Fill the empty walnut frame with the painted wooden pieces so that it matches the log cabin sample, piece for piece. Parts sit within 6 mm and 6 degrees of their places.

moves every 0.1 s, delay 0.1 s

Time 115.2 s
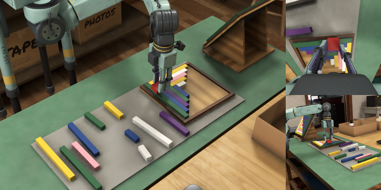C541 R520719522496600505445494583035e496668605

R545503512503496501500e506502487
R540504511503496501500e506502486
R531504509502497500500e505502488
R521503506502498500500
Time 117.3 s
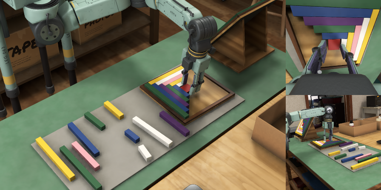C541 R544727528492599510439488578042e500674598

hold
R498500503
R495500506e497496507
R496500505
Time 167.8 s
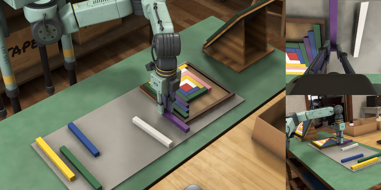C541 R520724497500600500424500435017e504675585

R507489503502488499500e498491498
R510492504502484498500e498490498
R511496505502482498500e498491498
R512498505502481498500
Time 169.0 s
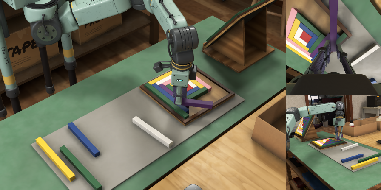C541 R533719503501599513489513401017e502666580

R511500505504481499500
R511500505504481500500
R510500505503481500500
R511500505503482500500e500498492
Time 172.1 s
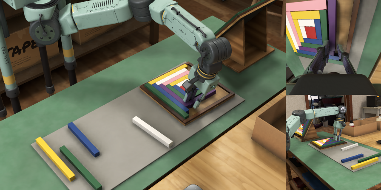C541 R545728508484596521560526424024e504671570

R532500526e500501501
R524500526
R505500515
R496500506
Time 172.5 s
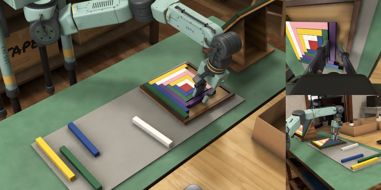C541 R554728516483596520560527424024e504672571

hold
R501500499
R502498498
R504492495
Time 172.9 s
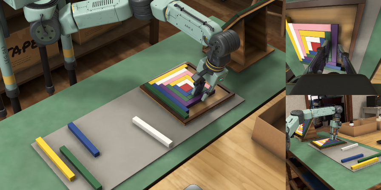C541 R553728517484597521560526424024e504672573

R504485493499501500500
R498486492499505499500
R491491491499509499500
R485496488498514499500
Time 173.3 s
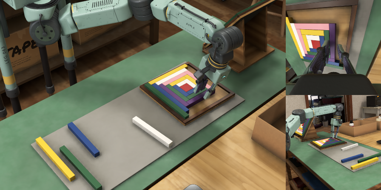C541 R554723515485597520558525422024e504670570

R482497485497517499500
R479498484497519498500e498492508
R479499484497519498500e498493507
R479500483496519499500e499496505
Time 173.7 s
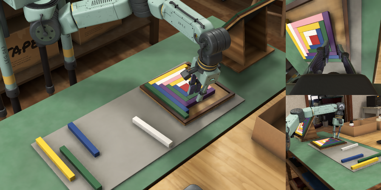C541 R547722509491598520539522411024e503668573

R479501483496519500500e499499505
R479500483496519500500
R479499484497519500500
R480500484497519500500
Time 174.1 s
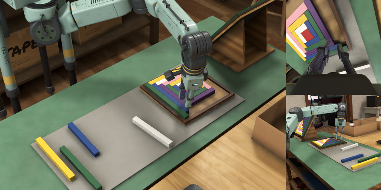C541 R538722502498599516513516402024e503667575

R479501483497519501500
R479500484496519501500e500500501
R479500483496519501500
R479500483496519501500
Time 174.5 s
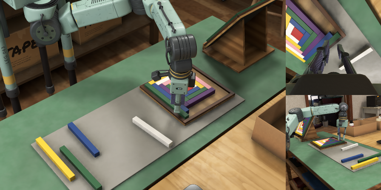C541 R530722496502599512486512402024e503667575

R479500483497519502500
R479500484497519502500
R479500484497519502500e501503495
R479502483496519502500e501503495
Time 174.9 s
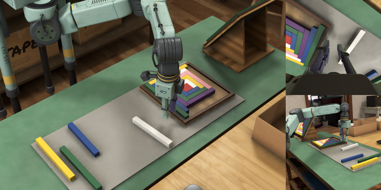C541 R521722489502600507460507409024e503669573

R480504484497518502500
R481507486497516502500
R484508488498514502500
R489507491498510501500
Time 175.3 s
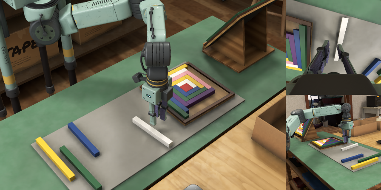C541 R512723482501600502438502422024e504671571

R493506494499506501500
hold
R499501499500501500500
hold
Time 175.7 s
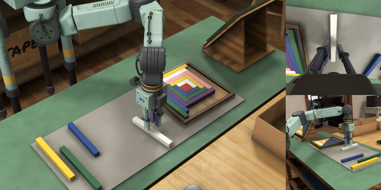C541 R509726480500600500430500429024e505673569

hold
hold
R501504500
R501508500500501500500
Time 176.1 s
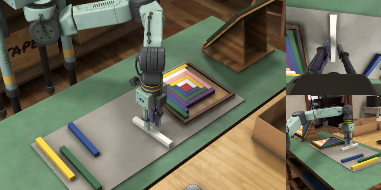C541 R509726480500600500430500429024e504673569

R500511500
R500510500
R500506500
hold
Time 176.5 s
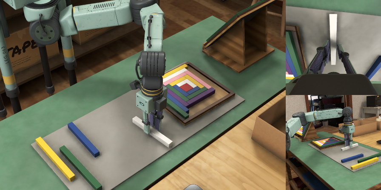C541 R509730480500600500429500430024e505675570

hold
R500500500500500500489
hold
hold
hold
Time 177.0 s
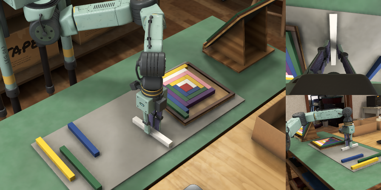C541 R509730480500600500429500430017e505676570

hold
R500500500500500500494
R500494500
R500483500e498489499
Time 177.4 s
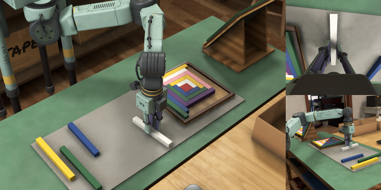C541 R509730480500600500429500430017e505676570

R503476504e497486503
R507478510499500501500e497488511
R516485522498501502500
R525491533497502503500
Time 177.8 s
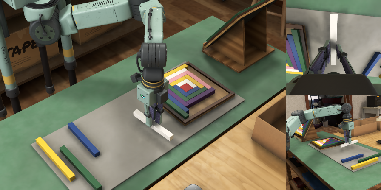C541 R510722481500600499429499430017e504671571

R531494541497502504500
R533497544497502504500e496509540
R532499543497502503500e495507535
R532500544497502503500e494508533
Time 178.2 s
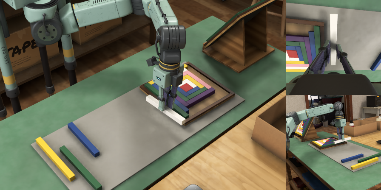C541 R522719497495600495427492432017e503674586

R531500543497502504500e494509528
R532500543497502504500e494509525
R532500542497502503500e494506521
R533500544498502503500
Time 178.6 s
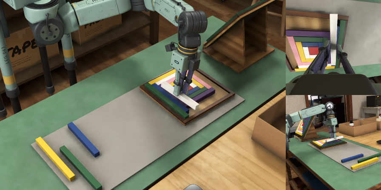C541 R537719517488599490426484435017e500679601

R532501543498502503500
R532502542497502504500
R529503539497502503500e498504507
R526504536498502502500e499500504
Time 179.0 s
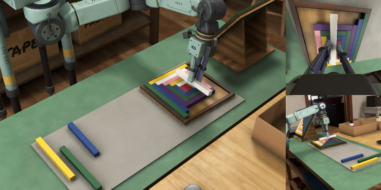C541 R549719532483598486425478438017e499681605

R520504528499502502500e498498502
R513503518e499496500
R508502510e499495500
R504500504500500500500
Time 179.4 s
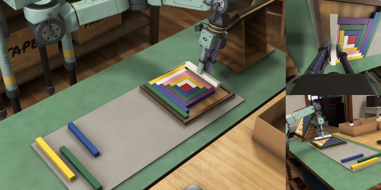C541 R557721544479596484424474440017e499681606

hold
hold
hold
hold
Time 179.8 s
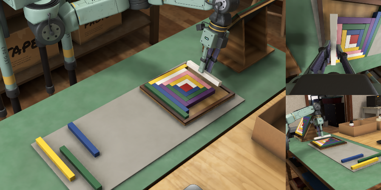C541 R558721545479596484424474440017e499680606

R500506499
R500512499
R500515500
R500512500
R498508501
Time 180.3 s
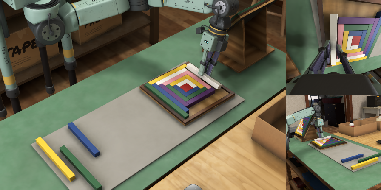C541 R559725545479597484424474440017e499683606

R498505503
hold
R499500501500500500510
R499500501500500500507
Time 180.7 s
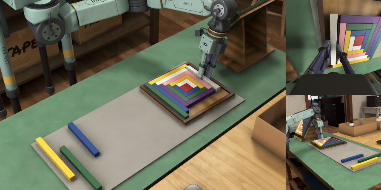C541 R558728546479596484424474440017e498684607

hold
hold
R500500499
R497500496
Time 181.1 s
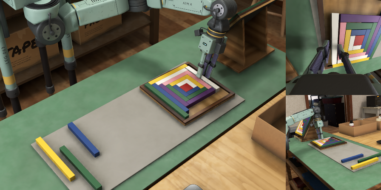C541 R558728546479596484424474440024e498684608

R493500494
R494500496
hold
R501500500
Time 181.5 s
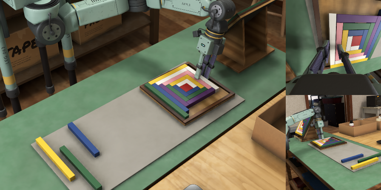C541 R556727544479597484424474440024e498685608

R502498501
R504492503
R504485504
R494486495501500499500e498488501
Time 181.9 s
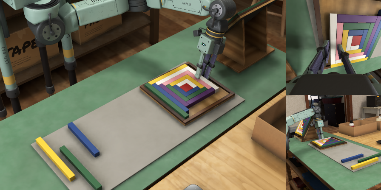C541 R557726545479596484424474440024e498684608

R479491485501500498500
R465496474502500498500
R457497469502500498500e495498509
R454499466502500498500e497497505
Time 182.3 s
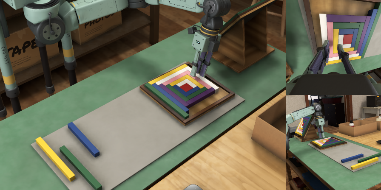C541 R547722538482597486424477440024e496681610

R452499465502500497500e499496501
R452499464502501498500e501494496
R453499465502501498500e503492491
R453500465501500498500e504491488
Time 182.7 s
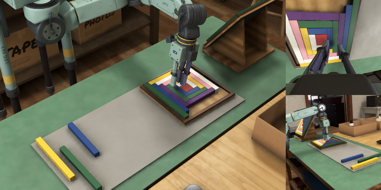C541 R530722526486598489422482439024e496679610

R454500466501500498500
R453500464502500498500
R454500465502500498500e508490475
R453500464502500498500e508487471
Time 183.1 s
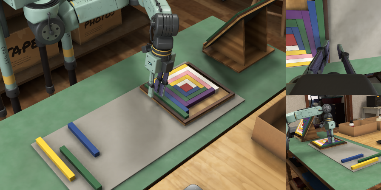C541 R511722512490599492422487439024e498675604

R453500465502500498500e508488467
R453500465502500498500e507487463
R453500465501500498500e505486460
R453500465501500498500e503485456
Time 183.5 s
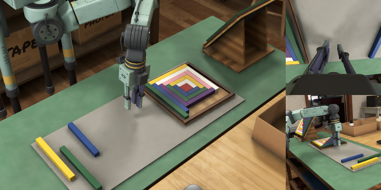C541 R492722497493600495421492439024e501670590

R453500465502500498500e502487452
R454501466502501498500e499488449
R454504466502501498500e496489448
R459506470501500498500e494492452
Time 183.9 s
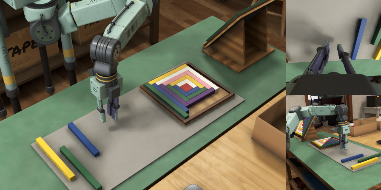C541 R472722483497600498421496439024e502664570

R465508475501500498500
R475507482e497507469
R485506488e501516480
R494503494e502514490
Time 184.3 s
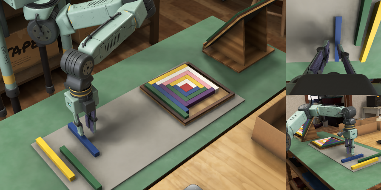C541 R457725472500600500421500439024e500663552

R497501498500500500500e502507497
hold
hold
R501500500
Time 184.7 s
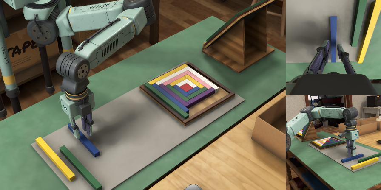C541 R455726471500600500421500439024e500666550

hold
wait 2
R500504500
R500508500
R500511500
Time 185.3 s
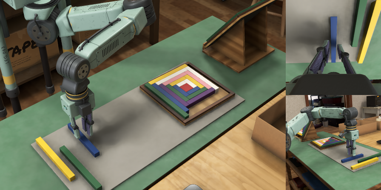C541 R456726471500600500421500439024e500666550

R500510500
R500507500
hold
hold
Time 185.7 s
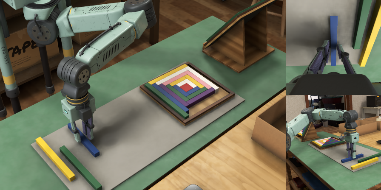C541 R456730471500600500421500439024e501668549

R500499500500500500489
hold
hold
hold
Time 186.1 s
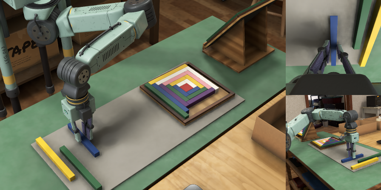C541 R456730471500600500421500439017e501668549

hold
R500500500500500500494
R500498500
R500489500
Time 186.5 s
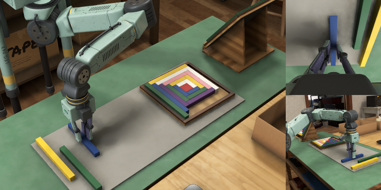C541 R456730471500600500421500439017e501668549

R501478500
R507477503499503500500
R515481506499507501500e502495516
R528488511499512502500e506503525
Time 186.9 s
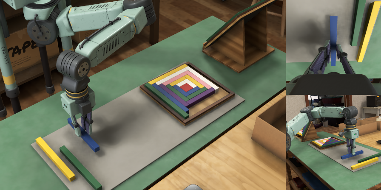C541 R457723471500600499420500440017e500666551

R538493515499516503500e508510531
R543497518499518503500
R543498518499519502500
R543499518499520502500
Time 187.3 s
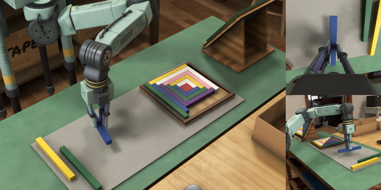C541 R471719477496600498409495458017e503670563

R543500517500519503500e503514523
R544501518500519503500e502512521
R543500518500519502500e501510518
R543500518500520502500e499500518
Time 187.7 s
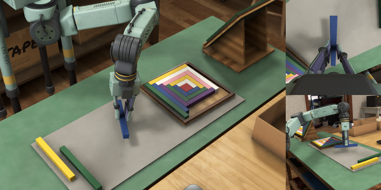C541 R489719484491600499402491484017e505676573

R543500517500519503500e498494513
R544500518500519503500e497488511
R543500518500519502500e497487507
R543500518501519502500e498491502
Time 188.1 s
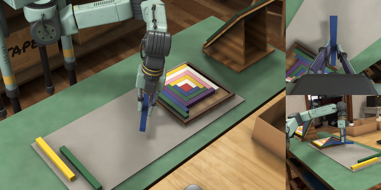C541 R507719492486599501402486512017e505675579

R543500518501519502500e498490498
R544500518501520502500e498491496
R543499518501519502500e500495491
R543500517501519502500e499490487
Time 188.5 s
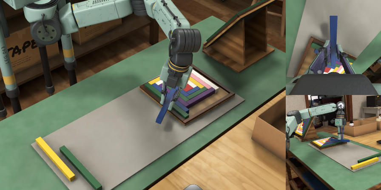C541 R527719500483598507411481541017e504671578

R543501517502519502500e499492484
R544500517502520501500e500497481
R542502517502519501500e502503478
R539503515502517501500
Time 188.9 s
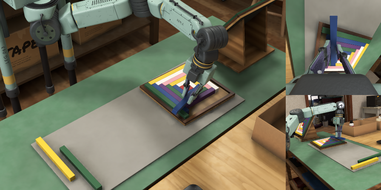C541 R543719506482597513424478561017e504670573

R532504513502515501500
R522504509502511500500
R514504505501507500500
R507502502
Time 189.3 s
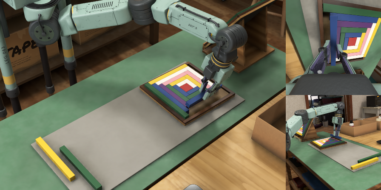C541 R557721512483597519438474574017e504672564

hold
R500500500501500499500
hold
hold
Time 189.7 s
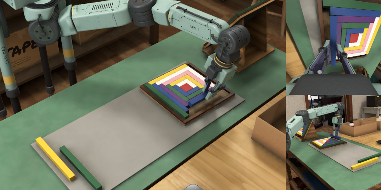C541 R558721513484597520440474576017e504672563

hold
R500506499
R501512499
R501515500
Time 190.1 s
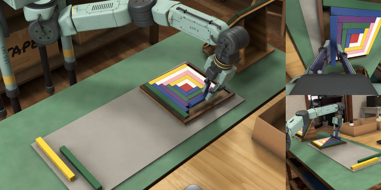C541 R558723512484597521440474576017e504673563

R500512500
R498508499499500500500
R497505498
hold
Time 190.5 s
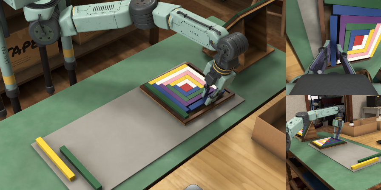C541 R558727512484597520440474576017e505675564

R499501499500500500510
R500500499500500500507
hold
hold
